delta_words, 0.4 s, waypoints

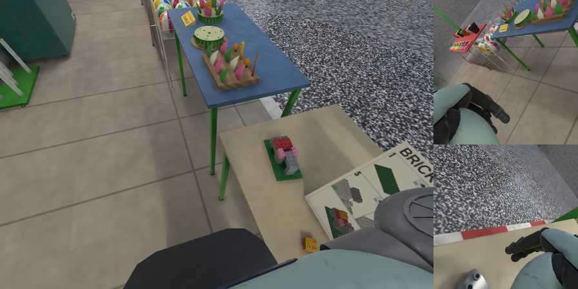R 684 548 150, -1 100 0, 72 1 -70, 81, tips 13 -9 103, 17 88 105, 3 88 106. L -464 197 88, 0 100 0, 0 0 -100, 28, tips 13 -11 104, 13 -67 105, 5 -37 62. Base. Camera 607, 2 83 56, 100 -3 0

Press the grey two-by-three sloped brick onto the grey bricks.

R down 12 close 2t500507501i500496501m500498499 L right 0 tipaway 0 close 1i500500500m500500499 B500500500
